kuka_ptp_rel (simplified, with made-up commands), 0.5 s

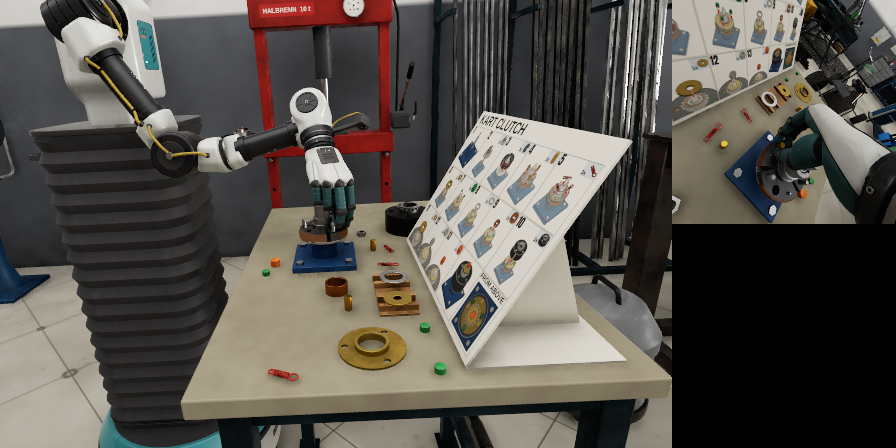R joints 26 6 77 -29 -90 67, 522 -376 936, 0 0 -100, 30 -95 0, 5, tips 15 37 125, 24 56 125, 6 58 125, -10 43 56, -22 42 51. Torso joints 443. Base. Camera 518 -1126 1185, -1 95 -32, 100 -1 -5

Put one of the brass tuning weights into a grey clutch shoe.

PTP_REL {A1 0.08, A2 -0.01, A3 0.28, A4 -0.01, A5 -0.31, A6 -0.18}
GRIP(11.6)
SET_thumb({thumb_x 0.0, thumb_y -4.1, thumb_z 0.2})
SET_index({index_x 0.4, index_y 2.8, index_z 0.1})
SET_middle({middle_x 0.0, middle_y 3.9, middle_z 0.1})
